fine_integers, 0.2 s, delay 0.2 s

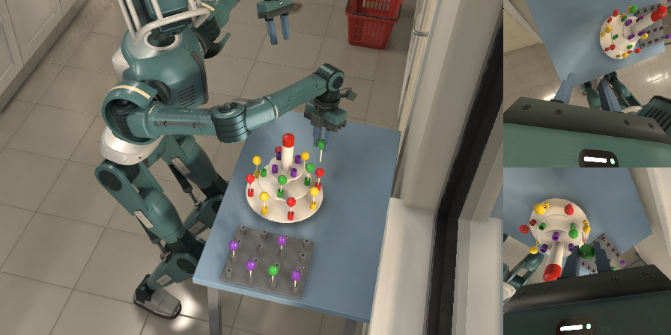R 530 -37 256, 5 -18 -98, 92 -37 12, 26. L 295 259 353, 31 -29 -91, -42 -90 15, 44. Base. Camera 821 -1385 1577, -24 65 -72, 93 36 2
53030,-3725,25609,24582,16533,-794,2554,29451,25899,35305,28037,-5747,5426,4408,0,0,0

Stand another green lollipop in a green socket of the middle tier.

45241,1169,24896,24602,16532,-778,76,29443,25877,35322,28031,-5750,5432,4408,0,3,0
